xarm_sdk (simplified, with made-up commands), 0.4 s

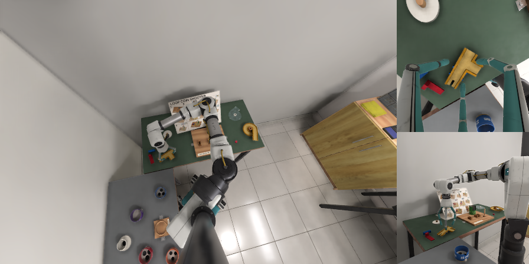R 435 -111 48, 0 -1 -100, -98 20 0, 80, tips 0 -47 200, 40 23 199, -41 23 200. Base. Head -48 64. Camera 56 -52 1048, 29 -32 -90, -74 -67 0
arm.set_servo_cartesian([435.4, -111.3, 48.3, -179.8, -0.3, -101.8])
arm.set_gripper_position(390)
arm.move_thumb(0.0, -46.5, 199.7)
arm.move_index(40.1, 23.0, 199.3)
arm.move_middle(-40.5, 23.3, 199.7)
base.move(0.0, 0.0, 0.0)
head.move(-48.0, 64.1)

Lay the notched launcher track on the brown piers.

arm.set_servo_cartesian([437.4, -107.1, 43.3, -179.6, 0.1, -101.6])
arm.set_gripper_position(388)
arm.move_thumb(0.0, -46.5, 199.8)
arm.move_index(40.6, 22.9, 199.2)
arm.move_middle(-40.5, 23.2, 199.8)
base.move(-0.1, 0.0, 0.0)
head.move(-47.9, 64.0)
